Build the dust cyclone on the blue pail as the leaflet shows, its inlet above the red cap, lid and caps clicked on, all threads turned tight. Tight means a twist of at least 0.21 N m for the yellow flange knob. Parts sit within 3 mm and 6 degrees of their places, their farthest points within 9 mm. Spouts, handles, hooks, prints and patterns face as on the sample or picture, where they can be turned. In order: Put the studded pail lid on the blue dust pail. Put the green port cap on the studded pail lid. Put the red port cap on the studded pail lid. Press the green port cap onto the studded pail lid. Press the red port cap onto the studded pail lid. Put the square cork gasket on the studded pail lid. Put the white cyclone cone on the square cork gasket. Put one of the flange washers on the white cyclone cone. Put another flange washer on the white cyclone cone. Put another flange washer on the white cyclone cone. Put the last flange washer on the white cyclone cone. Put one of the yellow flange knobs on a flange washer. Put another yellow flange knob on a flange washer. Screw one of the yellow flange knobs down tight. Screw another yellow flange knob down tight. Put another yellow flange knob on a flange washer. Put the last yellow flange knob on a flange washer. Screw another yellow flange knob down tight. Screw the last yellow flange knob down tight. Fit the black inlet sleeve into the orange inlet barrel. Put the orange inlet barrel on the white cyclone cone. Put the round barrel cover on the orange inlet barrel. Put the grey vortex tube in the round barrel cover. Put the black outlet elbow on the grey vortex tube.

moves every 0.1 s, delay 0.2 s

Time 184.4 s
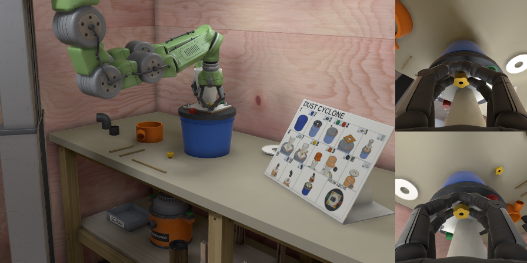C516 R510603690502598521401500513000t518492641i518502639m482520646r482480645e455557624 L507603737497598479599501489000t518508641i518497639m482480646r482521646e442555710

R497498499500510500500t500483505i500524507m500506501r500493501 L500498498501509499500i500477507m500494501r500506501
Ri500516504m500506501r500494501 L498498498500501499500m500494501r500506501
Lr500504500
Rm500501500r500499500 Li500498500m500499500r500501500
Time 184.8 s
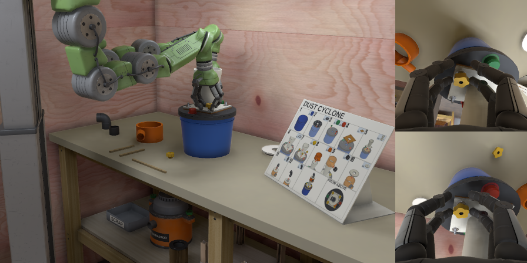C516 R509603690509598518411500546035t518474647i518525646m482525647r482474646e451557623 L508603736491598482590501456035t518526646i518475647m482474647r482526647e447554710

R500500499500496500500t500498500i500503500m500503500r500498500 L499500499500496500500t500502500i500497500m500498500r500503500
R503500497501479500500t500497500r500497500 L496499500500479500500t500503500m500498500
R507500496501460500500t500498500 L493499500500461500500t500502500
R508499497500453500500 L491499499500454500500
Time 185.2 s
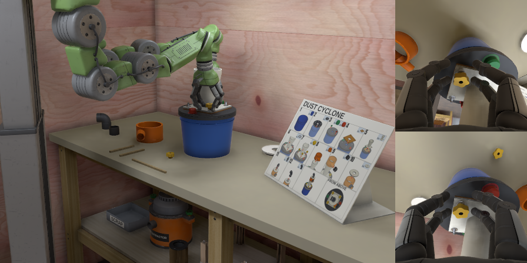C516 R509603690507598520406500534041t518472647i518528647m482528647r482472647e452558623 L508603736493598480595500469041t518528647i518472647m482472647r482528647e445554711

R507499498500453500500 L490500498500453500500
R507499500501453500500 L490500497500452500500
R507499502501454499500t500503500i500497500m500497500r500503500 L491499496500452500500t500497500i500504500m500503500r500497500
R506499503501454499500t500509500i500492500m500491500r500508500 L493499494500453500500t500492500i500509500m500509500r500491500
